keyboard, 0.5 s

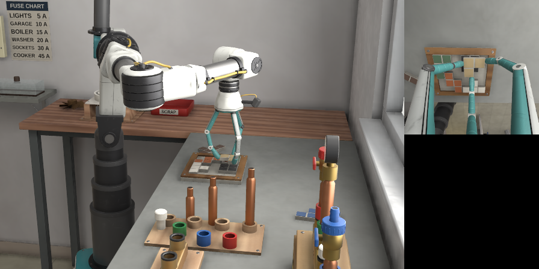R 80 582 1612, 0 100 0, -62 0 -78, 55, tips 0 -29 200, 38 23 199, -25 15 200. Base. Camera 645, 0 30 95, 100 0 0

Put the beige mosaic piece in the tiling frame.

> a37 r3 w49 q44 x15
